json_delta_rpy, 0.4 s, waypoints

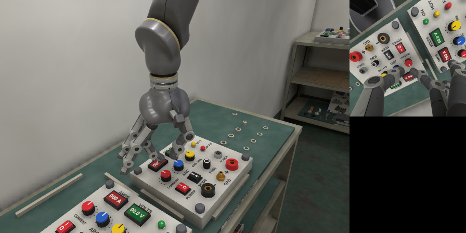R 522 175 141, 2 3 -100, 53 85 4, 12, tips 0 -20 177, 30 105 171, 0 15 179, -30 106 172. Base. Camera 179 510 501, 60 -65 -48, -75 -66 -5

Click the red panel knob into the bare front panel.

{"arm": {"position": {"x": -28.3, "y": -39.2, "z": 78.9}, "rotation": {"roll": -1.1, "pitch": 0.9, "yaw": 0.1}, "grip": 0.72, "thumb": {"thumb_x": 0.0, "thumb_y": -47.7, "thumb_z": -1.1}, "index": {"index_x": 0.0, "index_y": 19.4, "index_z": -13.9}, "middle": {"middle_x": 0.0, "middle_y": 50.0, "middle_z": -1.0}, "ring": {"ring_x": 0.0, "ring_y": 18.4, "ring_z": -15.3}}, "base": {"forward": -0.2, "left": 0.0, "turn_left": 0.0}}
